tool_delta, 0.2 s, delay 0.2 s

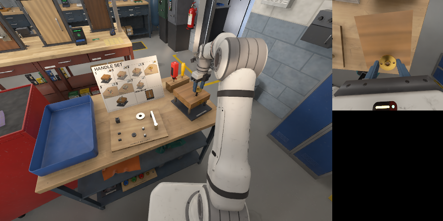R 197 504 658, -1 100 0, 82 1 57, 49. Base. Camera 677, 0 73 68, 100 0 0

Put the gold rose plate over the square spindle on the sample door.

R500499519500500501490
